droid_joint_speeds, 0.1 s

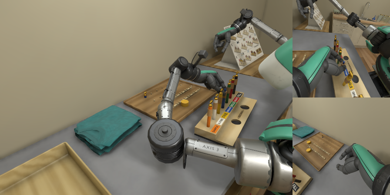R joints 130 63 -77 64 124 -88 2, 613 -345 194, -20 54 -82, 94 34 0, 8, tips 15 30 124, 15 64 125, 6 44 74, -10 40 66, -22 39 59. L joints 111 31 -71 94 139 -76 -1, 426 -49 115, -71 -15 -69, -17 98 -4, 2, tips 17 -35 124, 16 -58 125, 7 -45 62, -10 -43 56, -22 -42 51. Torso joints 70. Base. Camera 117 637 489, 67 -57 -48, -68 -73 -7

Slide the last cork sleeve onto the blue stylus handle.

[0.00, -0.01, 0.00, -0.02, 0.00, 0.00, -0.01, 0.92, 0.000, 0.000, 0.000, 0.000, 0.000, 0.000, 0.000, 0.000, 0.000, 0.000, 0.000, 0.000, 0.000, 0.000, 0.000, -0.02, -0.01, -0.01, -0.02, -0.01, 0.00, -0.02, 1.00, -0.013, -0.001, -0.001, 0.005, 0.011, -0.001, 0.000, 0.000, 0.000, 0.000, 0.000, 0.000, 0.000, 0.000, 0.000, -0.001, 0.000, 0.000, 0.00]
